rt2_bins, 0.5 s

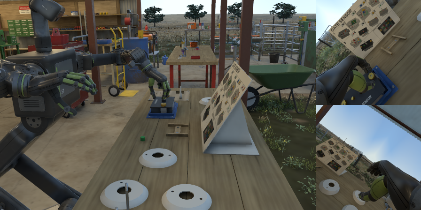R 329 -400 245, 67 19 -71, 69 19 70, 70, tips 15 5 125, 21 89 126, 4 89 125, -12 90 122, -27 91 108. L 468 190 98, 5 -2 -100, -97 25 -5, 31, tips 16 -24 125, 24 -70 126, 7 -70 125, -10 -41 64, -21 -39 59. Base. Camera 640 -1142 460, -13 95 -29, 99 12 -3

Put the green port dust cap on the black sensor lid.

0 128 127 128 128 128 128 71 128 128 128 128 128 128 128 128 128 128 128 128 128 128 128 118 38 128 127 129 147 173 128 128 128 128 128 128 128 128 128 128 128 128 128 128 128 128 128 128
